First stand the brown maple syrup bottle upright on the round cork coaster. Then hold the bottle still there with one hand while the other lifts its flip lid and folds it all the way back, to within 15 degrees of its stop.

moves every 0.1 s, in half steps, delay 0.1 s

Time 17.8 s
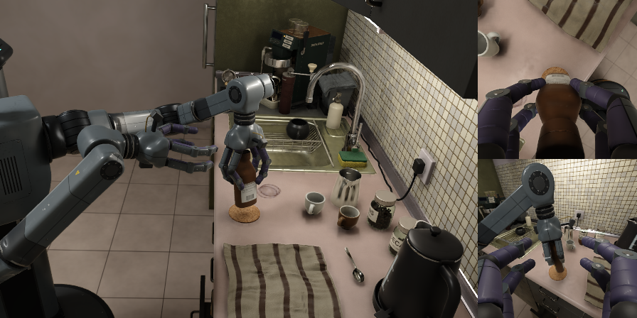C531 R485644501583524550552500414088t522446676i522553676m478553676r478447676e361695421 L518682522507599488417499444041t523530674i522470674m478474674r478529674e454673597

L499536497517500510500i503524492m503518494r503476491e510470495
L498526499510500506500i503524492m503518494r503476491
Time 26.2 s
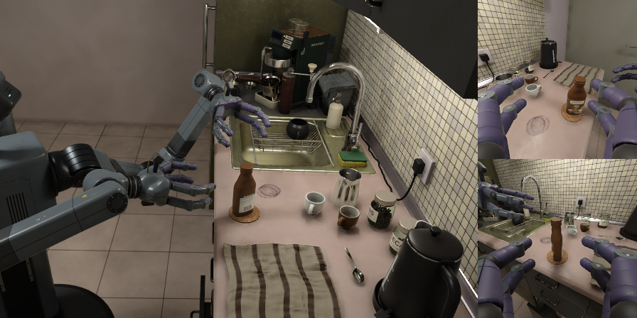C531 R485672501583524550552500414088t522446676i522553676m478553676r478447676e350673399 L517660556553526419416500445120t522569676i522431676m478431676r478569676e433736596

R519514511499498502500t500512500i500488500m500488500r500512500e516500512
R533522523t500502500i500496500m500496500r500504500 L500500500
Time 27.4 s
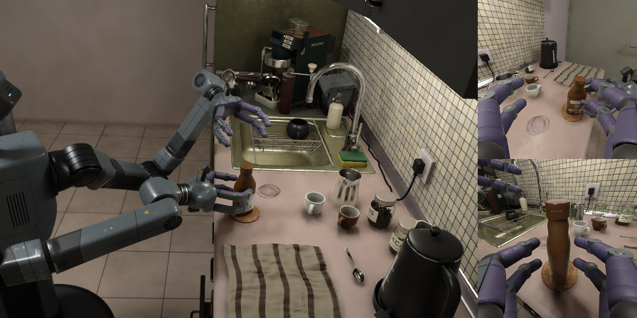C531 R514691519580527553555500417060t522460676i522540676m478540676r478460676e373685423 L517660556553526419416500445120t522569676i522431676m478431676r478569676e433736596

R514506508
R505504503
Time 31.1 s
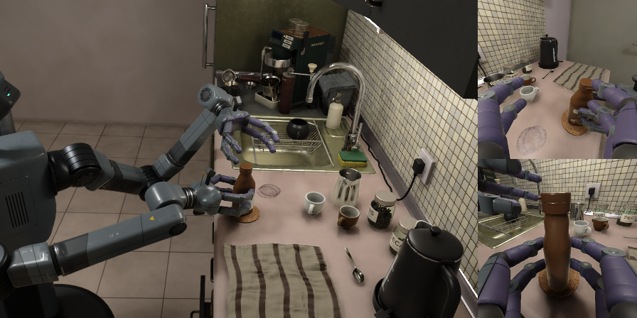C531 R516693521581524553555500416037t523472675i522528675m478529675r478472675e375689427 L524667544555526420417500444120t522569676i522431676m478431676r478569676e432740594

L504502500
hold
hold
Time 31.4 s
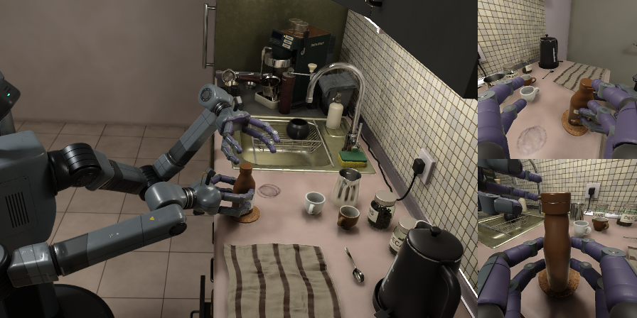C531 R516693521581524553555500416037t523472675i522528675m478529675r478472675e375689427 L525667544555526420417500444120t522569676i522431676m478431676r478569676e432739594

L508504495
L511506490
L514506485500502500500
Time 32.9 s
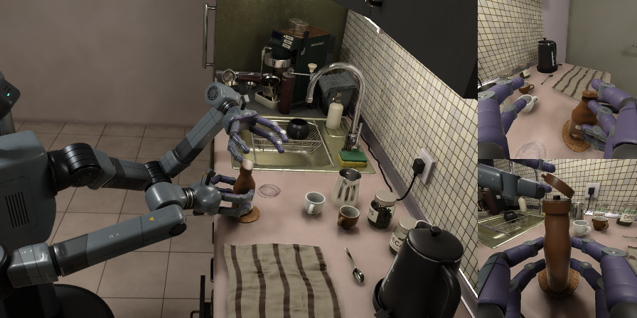C531 R516693521581524553555500417037t523472675i522529675m478529675r478472675e375690427 L530662536553526420416501445120t522569676i522431676m478431676r478570676e438734594

L509488494
L510490487
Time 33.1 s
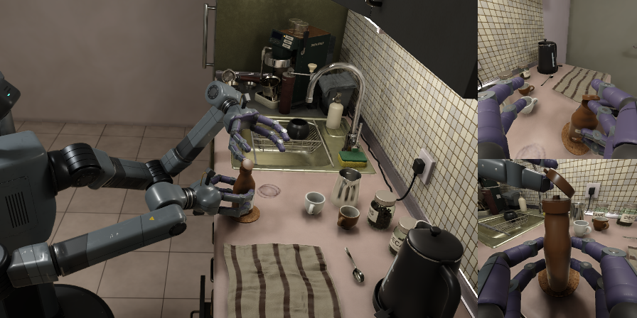C531 R516693521581524553555500416037t523472675i522529675m478529675r478472675e375689427 L530660535554526420417501445120t522569676i522431676m478431676r478570676e439733594

L513492482
R503522499 L517494475
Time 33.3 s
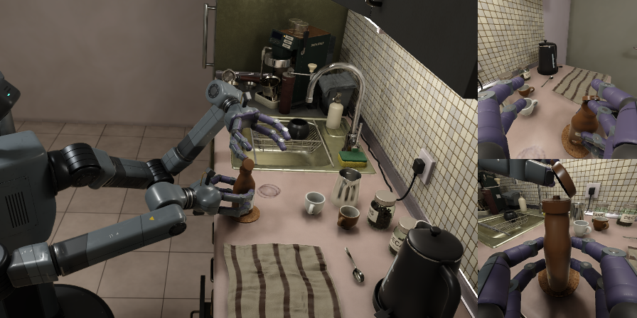C531 R516693521581524553555500416037t523473675i522529675m478529675r478472675e375689427 L531659534554526420417500444120t522569676i522431676m478431676r478570676e440732594

R503520499 L519496472
R503514499 L521498470
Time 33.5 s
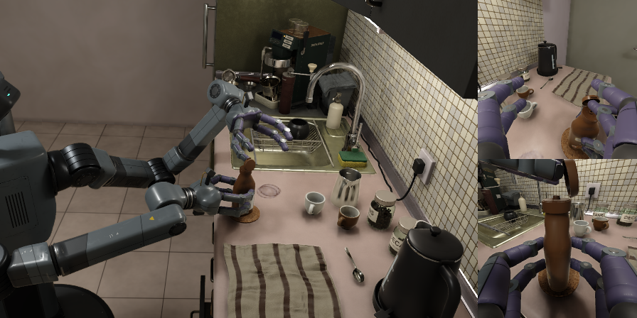C531 R516693520581525553555500416037t523472675i522529675m478529675r478472675e375689427 L533658531554526420417500444120t522569676i522431676m478431676r478570676e441731594

R503510499 L522502471
R502504501 L519506477
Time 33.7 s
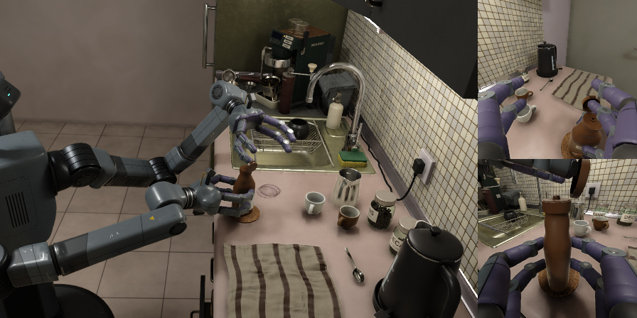C531 R516693520581525553555500417037t523472675i522529675m478529675r478472675e375689427 L535658528554526420417500445120t522569676i522431676m478431676r478570676e443729594

R502500501 L515510479
R502498501 L510510487
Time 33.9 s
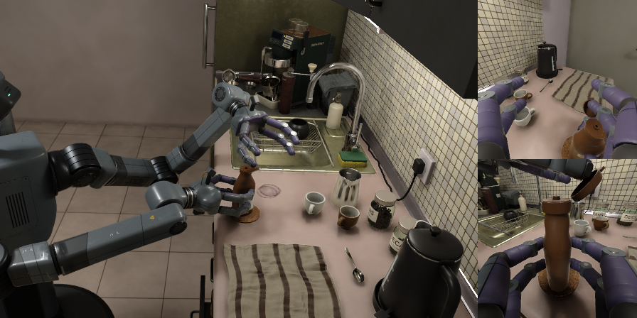C531 R516693521581526553555500417037t523472675i522529675m478529675r478472675e375689427 L537658525554526420417500444120t522569676i522431676m478431676r478570676e443728594

L505506491
R499498502
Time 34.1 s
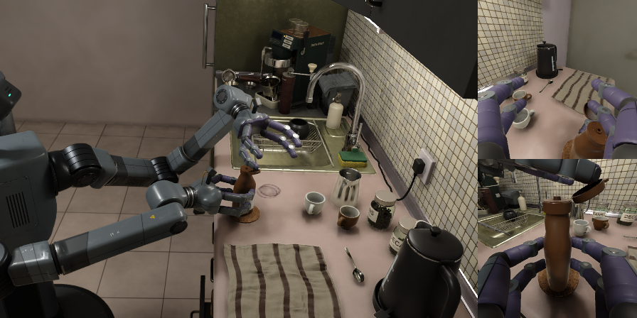C531 R516693520581526553555500416037t522473675i522529675m478529675r478472675e375688427 L538659524554526420417500444120t522569676i522431676m478431676r478570676e444729593

R499498502
hold
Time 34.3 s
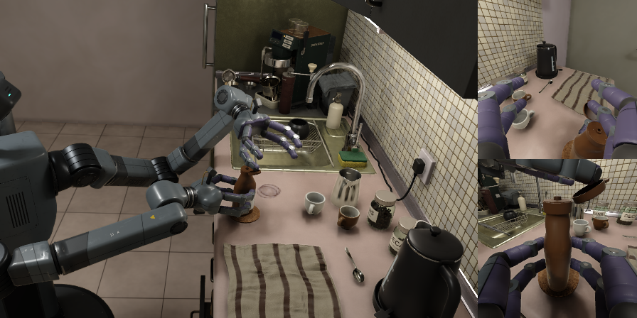C531 R516693520581526553555501416037t523473675i522529675m478529675r478472675e375689427 L538659523553526420417500445120t522569676i522431676m478431676r478570676e444728593

hold
Rt500511497i500482495m500483495r500517495 L496498502
R499500502t501500500i500499500m500499500r500501500 L493488507
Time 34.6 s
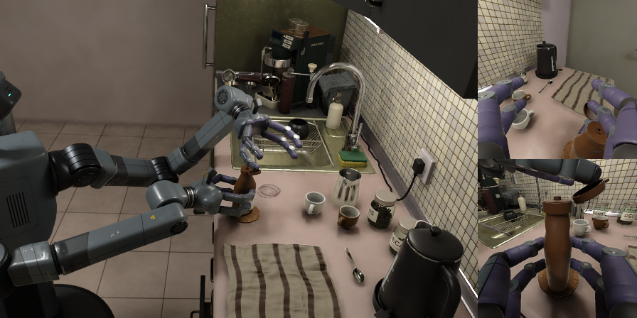C531 R516693520581526553555501416037t522473675i522529675m478529675r478472675e375689427 L538659523553526419417500445120t522569676i522431676m478431676r478570676e444728593

Rt500499500i500501500m500501500r500499500 L486476519
Rt500498500i500503500m500502500r500498500 L477466533
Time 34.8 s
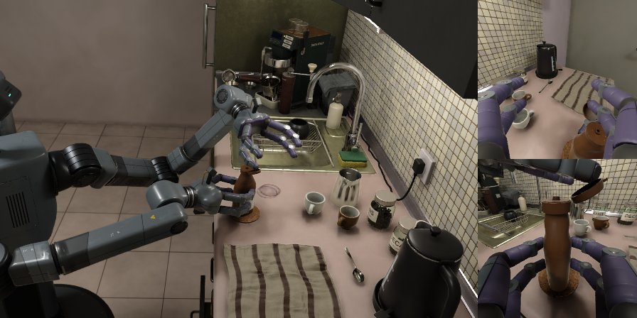C531 R516693521580526553555501417038t523471675i522529676m478530676r478471675e375689428 L538658524554526420417500445120t522569676i522431676m478431676r478570676e444728593

Rt500497500i500503500m500503500r500497500 L469466547
Rt500492500i500508500m500508500r500492500 L462468554
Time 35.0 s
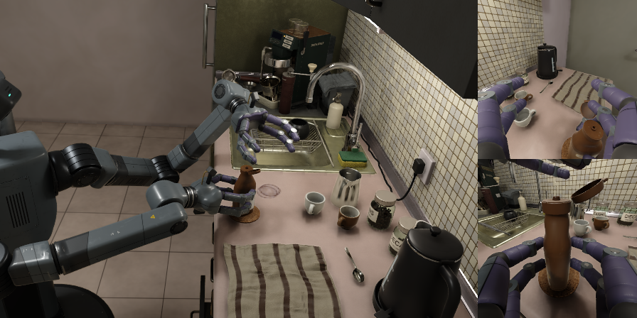C531 R516693521580526553555500417042t523470675i522531676m478531676r478470676e375688428 L535655527554526420417500444120t522569676i522431676m478431676r478570676e445727594

R493498496t499483500i500515500m500516500r500483500 L460470558
R483494490t499477500i500522500m500522500r500477500 L459472559e496492510
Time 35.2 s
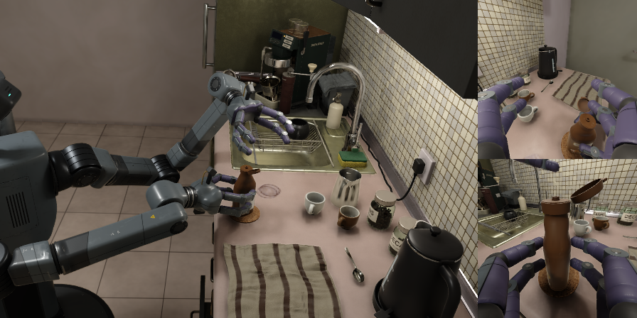C531 R516693521581526553555500417047t523467675i522534676m478534676r478467676e375688428 L531651534554526420417500444120t522569676i522431676m478431676r478570676e445727594

R469488478t500479500i500521500m500521500r500478500 L460472558
R455484470t500487500 L460472553
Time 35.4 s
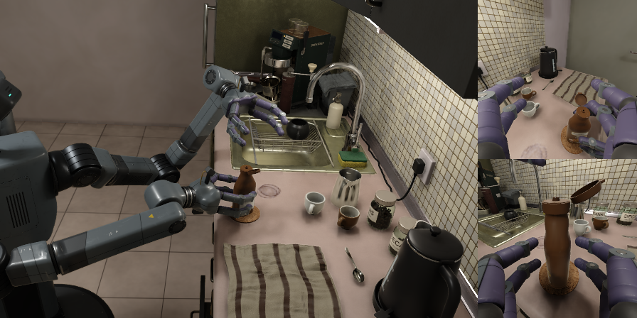C531 R515693520581526553555500417072t522453676i522545676m478545676r478455676e374687426 L527648540554526420417500444120t522569676i522431676m478431676r478570676e444726595

R444476461i500507500 L466476545
R436470456 L474482535
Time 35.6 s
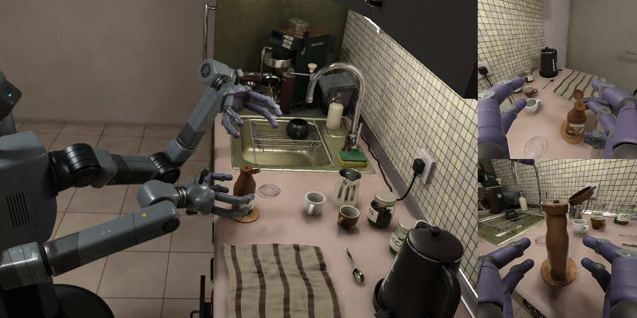C531 R510691517581526553555500416095t522442676i522557676m478557676r478443676e371685420 L523645546554526420417500444120t522569676i522431676m478431676r478570676e444725595

R434464455 L483488525
R435460458m500501500 L491492515
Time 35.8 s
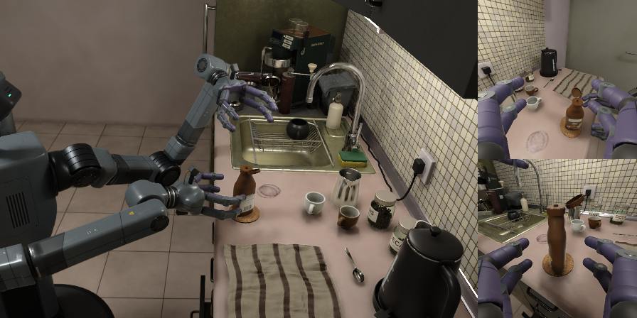C531 R503688512581526553555500416099t522441676i522559676m478559676r478441676e366681413 L520643551554526420417500444120t522569676i522431676m478431676r478570676e445724596

R443462463 L496496507
R455470470
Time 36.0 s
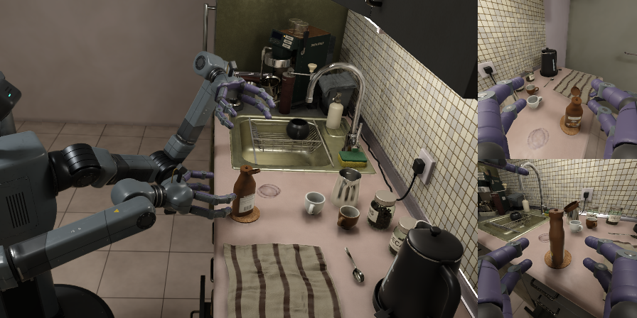C531 R496683507581526553555500416099t522441676i522559676m478559676r478441676e360678407 L519642552554526420417500444120t522569676i522431676m478431676r478570676e445724596

R469480481e472490476
R481486489e486490489
